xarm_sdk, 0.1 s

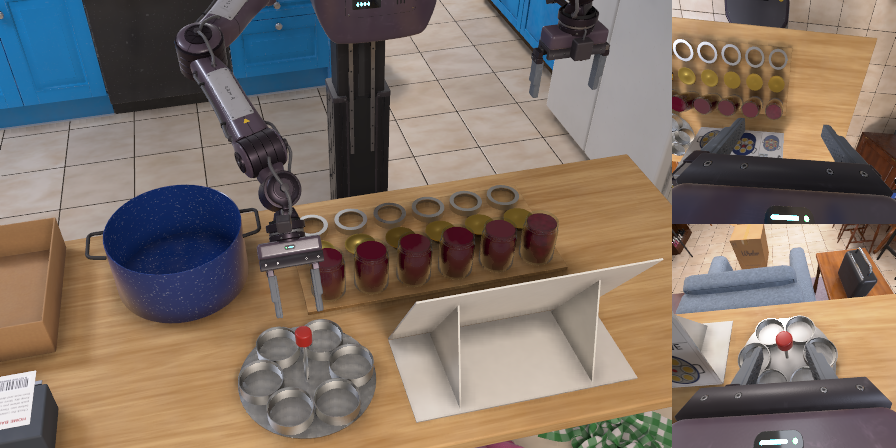R 768 -308 158, 71 0 -71, 0 -100 0, 60. L 521 261 377, 0 0 -100, 0 100 0, 110. Base. Camera 1648 -399 1115, -74 14 -66, 20 98 -3
right.set_servo_cartesian([768.4, -308.4, 157.7, -179.6, -45.1, -0.1])
right.set_gripper_position(465)
left.set_servo_cartesian([521.5, 261.1, 376.7, 180.0, -0.1, -180.0])
left.set_gripper_position(850)
base.move(0.0, 0.0, 0.0)

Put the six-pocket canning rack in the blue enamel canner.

right.set_servo_cartesian([791.6, -309.1, 135.3, -179.9, -45.3, -0.1])
left.set_servo_cartesian([522.2, 261.3, 376.3, 180.1, -0.1, -180.0])
